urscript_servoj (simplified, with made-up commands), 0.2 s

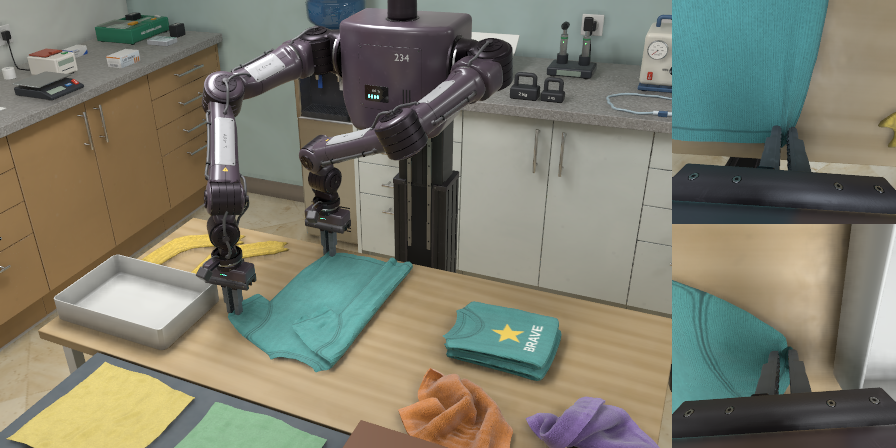R joints 84 24 -122 62 -56 10 -52, 567 -217 14, 0 0 -100, 8 -100 0, 11. L joints 75 -18 -117 87 -67 -14 15, 248 -133 14, 0 0 -100, -1 -100 0, 7. Torso joints 812. Base. Camera 1690 683 985, -77 -42 -47, -46 89 -5
right: servoj([1.4603, 0.4236, -2.1262, 1.0844, -0.9829, 0.1738, -0.9096])
right: rq_move(230)
left: servoj([1.3018, -0.3170, -2.0415, 1.5137, -1.1752, -0.2403, 0.2607])
left: rq_move(238)
set_torso([0.812])
set_base([0.000, 0.000, 0.0000])

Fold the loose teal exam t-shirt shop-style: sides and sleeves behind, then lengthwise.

right: servoj([1.4549, 0.4231, -2.1277, 1.0798, -0.9781, 0.1748, -0.9119])
right: rq_move(237)
left: servoj([1.2970, -0.3147, -2.0436, 1.5064, -1.1686, -0.2369, 0.2555])
left: rq_move(242)
set_base([0.000, 0.000, 0.0002])
